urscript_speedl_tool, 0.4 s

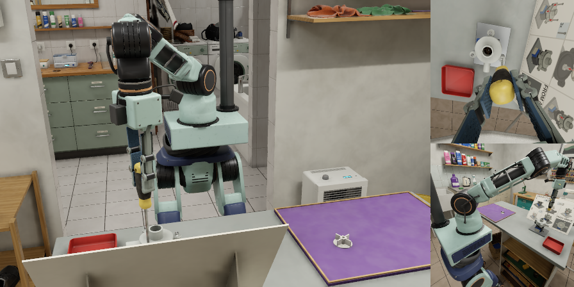R -157 362 804, 0 100 0, 61 0 -79, 31. Base. Camera 636, -1 34 94, 100 2 0

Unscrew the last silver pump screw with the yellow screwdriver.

speedl(in_tool([0.000, 0.000, -0.008, 0.01, 0.01, 1.55]), a=5)
rq_move(255)
set_base([0.000, 0.000, 0.000])
